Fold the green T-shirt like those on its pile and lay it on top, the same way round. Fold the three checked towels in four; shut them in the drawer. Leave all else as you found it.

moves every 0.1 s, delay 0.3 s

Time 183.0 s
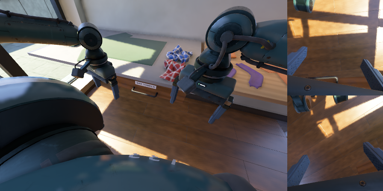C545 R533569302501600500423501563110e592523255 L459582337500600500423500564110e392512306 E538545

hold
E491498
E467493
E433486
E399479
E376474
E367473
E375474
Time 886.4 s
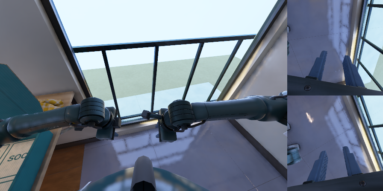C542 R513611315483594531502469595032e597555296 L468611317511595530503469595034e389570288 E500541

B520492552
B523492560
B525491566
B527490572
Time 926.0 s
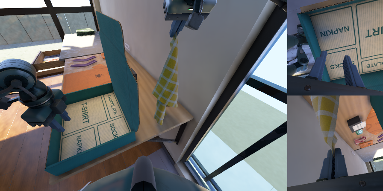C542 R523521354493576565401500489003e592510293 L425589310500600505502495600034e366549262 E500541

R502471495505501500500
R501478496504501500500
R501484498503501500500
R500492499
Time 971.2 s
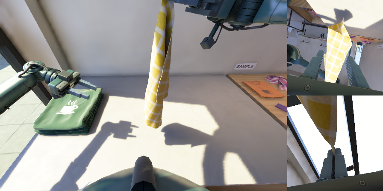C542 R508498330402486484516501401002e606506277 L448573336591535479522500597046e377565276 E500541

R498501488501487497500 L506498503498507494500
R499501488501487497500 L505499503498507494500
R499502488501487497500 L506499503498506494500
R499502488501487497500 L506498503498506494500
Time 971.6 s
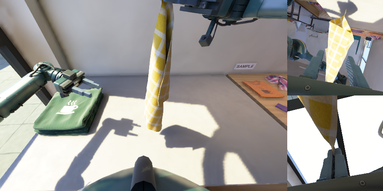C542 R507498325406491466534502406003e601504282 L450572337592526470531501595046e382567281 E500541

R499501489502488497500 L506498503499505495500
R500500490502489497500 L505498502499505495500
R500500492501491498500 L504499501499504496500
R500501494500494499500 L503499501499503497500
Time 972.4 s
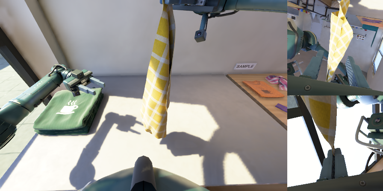C542 R506499317422500438562500422002e592503289 L454570339588511455546500589046e392570290 E500541

hold
hold
hold
hold
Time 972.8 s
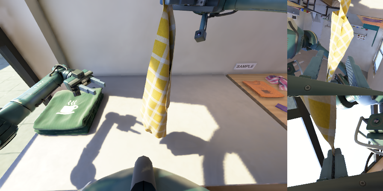C542 R506499316422500437563500422002e592503289 L454570339588511455546500589046e392570290 E500541

hold
hold
hold
hold
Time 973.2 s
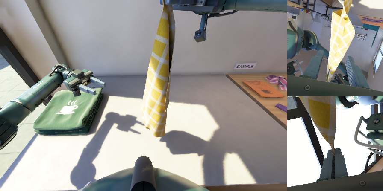C542 R506499316422500437563500422002e592503289 L454570339588511455546500589046e392570290 E500541

hold
hold
hold
hold
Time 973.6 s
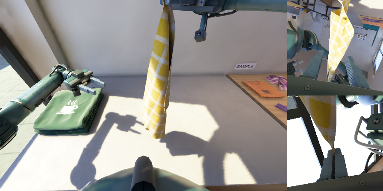C542 R506499316422500437563500422002e592503289 L454570339588511455546500589046e392570290 E500541

hold
hold
hold
hold
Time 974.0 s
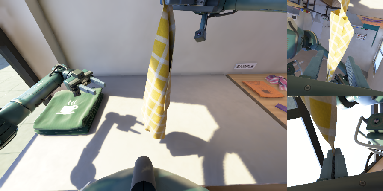C542 R506499316422500437563500422002e592503289 L454570339588511455546500589046e392570290 E500541

hold
hold
hold
hold
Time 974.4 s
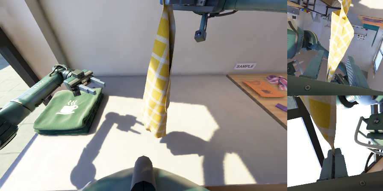C542 R506499316422500437563500422002e592503289 L454570339588511455546500589046e392570290 E500541

hold
R499499502500502501500 L500500498500498500500
R498499505500504501500 L500499495500495500500
R497499509499506501500e501498498 L501498492500491500500
R496499511499507501500e501498498 L502497490500489500500
R495499512499508502500e502499498 L501498490499489500500
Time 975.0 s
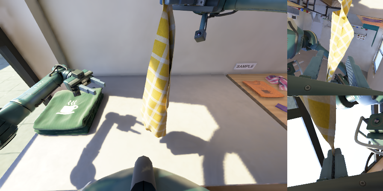C542 R506499317421500438562500421002e592503288 L454570339589511455545500589046e391570290 E500541

R495499513499509502500 L501498490499488500500
R495500513499509502500 L501497490500488500500
R495500512499509502500 L501497490500488500500
R495499513499509502500 L501497491500488500500
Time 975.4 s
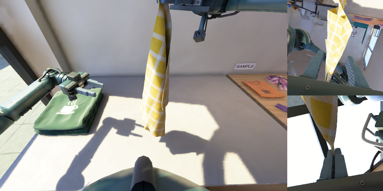C542 R504499322415497447553500415002e593502288 L455569335595511470530500595046e381571277 E500541

R495499513499509501500 L501497492500488500500
R495499513499509501500 L501497492500488500500
R495500513499509502500 L500498492500489500500
R495500513499509502500 L500497493500489500500
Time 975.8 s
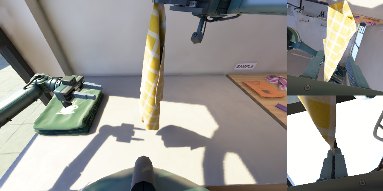C542 R502499327409494459541501409002e594503287 L456568331599511488512500599046e373569266 E500541

R495500513499509501500 L501497494500488500500
R495499513500509501500 L501497493500488500500
R495499513500509501500 L502497493500488500500
R494500513500509501500 L503497494500488500500
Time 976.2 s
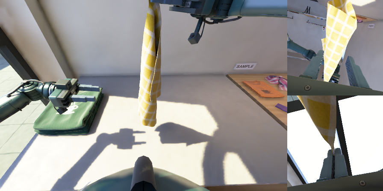C542 R500499333405491471529500404002e595503286 L456567328599511505495500600046e367563256 E500541

R494500513500509501500 L505497495500488500500
R494500513500509501500 L506496495500489499500
R495500513500509501500 L506496495501489499500
R495501513500509501500 L507496495501488500500
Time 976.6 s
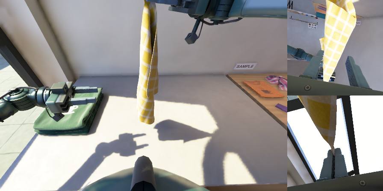C542 R498498338402490483517500401002e596504286 L457566325597510523477500597046e363555248 E500541

R495501513500509501500 L508496495500488500500
R495501513500509501500 L509496495500488500500
R495501513499509500500e499497499 L509496496500488499500
R495501512499508500500e498497499 L509496497500490499500
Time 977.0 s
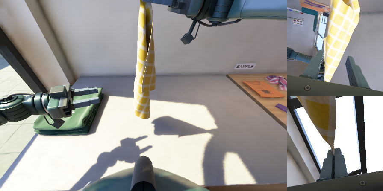C542 R496499344401489496504501400002e596504286 L460564323592510539461500592046e362548243 E500541

R496501510500507500500 L508498497500491500500
R497501508500506501500 L506498498500493500500
R498500506500504501500 L504499498500495500500
R499500503500502500500
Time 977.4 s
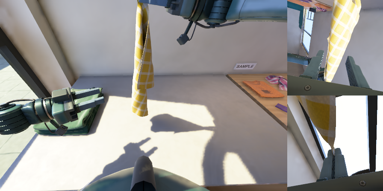C542 R494499349401488507493500400002e596503286 L463562321585509552448500585046e361546242 E500541

hold
hold
hold
hold
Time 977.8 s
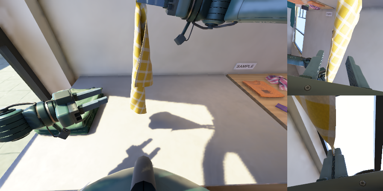C542 R493499351402487513487500401002e596504286 L465562320581509558442500581046e362549242 E500541

hold
hold
hold
hold
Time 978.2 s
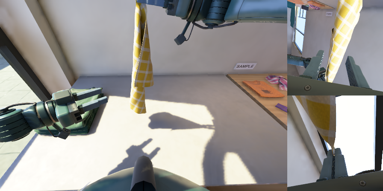C542 R493499351402488513487500401002e596504286 L465562320581509558442500581046e362549242 E500541

hold
hold
hold
hold
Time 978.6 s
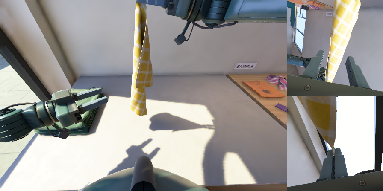C542 R493499351402488513487500401002e596504286 L465562320581509558442500581046e362549242 E500541

hold
hold
hold
hold
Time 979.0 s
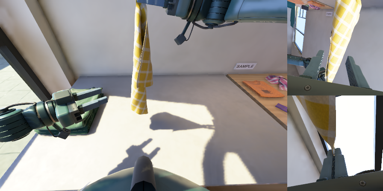C542 R493499351402488513487500401002e596504286 L465562320581509558442500581046e362549242 E500541

hold
hold
hold
hold
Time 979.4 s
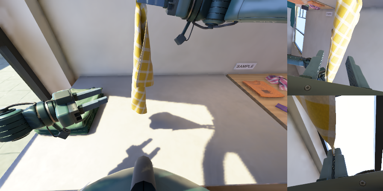C542 R493499351402488513487500401002e596504286 L465562320581509558442500581046e362549242 E500541

hold
hold
hold
hold
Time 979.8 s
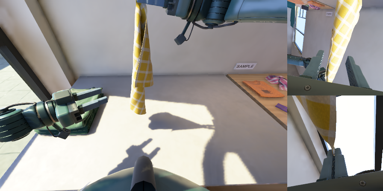C542 R493499351402488513487500401002e596504286 L465562320581509558442500581046e362549242 E500541

hold
hold
hold
hold
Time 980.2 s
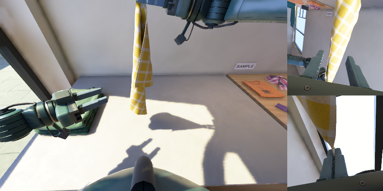C542 R493499351402488513487500401002e596504286 L465562320581509558442500581046e362549242 E500541

hold
hold
hold
hold
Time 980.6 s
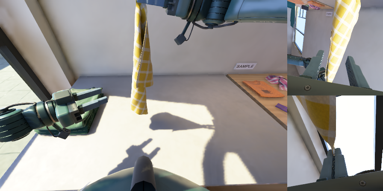C542 R493499351402488513487500401002e596504286 L465562320581509558442500581046e362549242 E500541

hold
hold
hold
hold
